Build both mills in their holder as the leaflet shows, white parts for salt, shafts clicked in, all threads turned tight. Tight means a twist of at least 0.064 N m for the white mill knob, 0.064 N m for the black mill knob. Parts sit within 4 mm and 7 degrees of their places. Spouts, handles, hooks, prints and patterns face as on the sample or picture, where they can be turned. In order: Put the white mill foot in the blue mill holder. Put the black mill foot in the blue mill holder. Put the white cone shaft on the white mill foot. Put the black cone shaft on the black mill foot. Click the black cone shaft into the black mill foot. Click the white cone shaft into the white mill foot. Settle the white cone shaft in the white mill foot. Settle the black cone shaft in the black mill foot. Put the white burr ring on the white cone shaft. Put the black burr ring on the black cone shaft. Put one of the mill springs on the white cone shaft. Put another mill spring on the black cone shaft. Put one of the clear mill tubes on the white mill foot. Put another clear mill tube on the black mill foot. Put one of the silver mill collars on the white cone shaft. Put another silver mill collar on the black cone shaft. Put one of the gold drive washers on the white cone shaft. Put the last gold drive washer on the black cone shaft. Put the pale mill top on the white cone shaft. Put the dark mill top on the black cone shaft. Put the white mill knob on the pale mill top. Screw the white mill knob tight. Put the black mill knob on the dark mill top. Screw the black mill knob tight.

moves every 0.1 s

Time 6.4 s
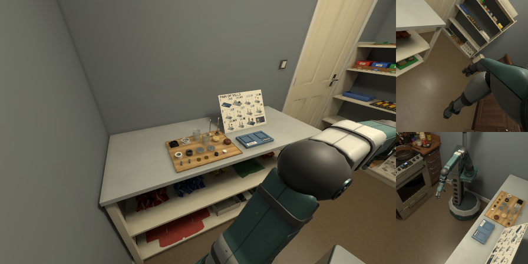C532 R650606353500600500589500546096t515488623i521606624m504606625e548547295 E460532

hold
R500499500
R500496500e500496500
R500491500e500491500
R500487500e500486500
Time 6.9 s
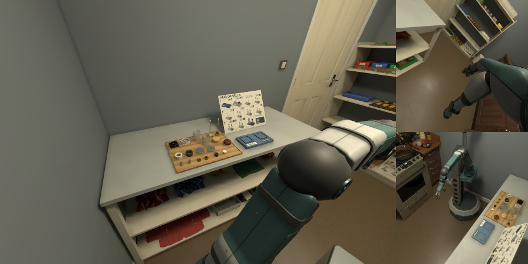C532 R650606353500600500589500546096t515488623i521606624m504606625e548547295 E460532

R500484500e500483500
R500480500e500480500
R500476500e500478500
R500473500e500478500
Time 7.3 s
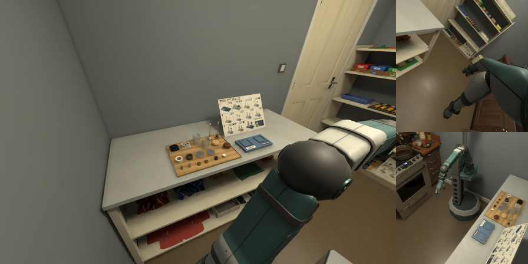C532 R650606353500600500589500546096t515488623i521606624m504606625e548547295 E460532

R500474500e500479500
R500478500e500479500
R500479500e500478500
R500479500e500478500
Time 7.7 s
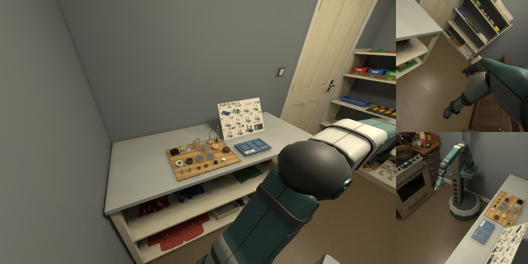C532 R650605353500600500589500546096t515488623i521606624m504606625e548547295 E460532

R499479500e500478500
R499478500e500478500
R500479500e500478500
R500479500e500478500
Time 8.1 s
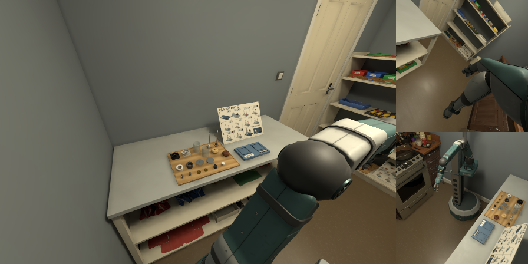C532 R650605353500600500589500546096t515488623i521606624m504606625e548547295 E460532

R500478500e500478500
R500478500e500478500
R500477500e500478500
R500479500e500479500
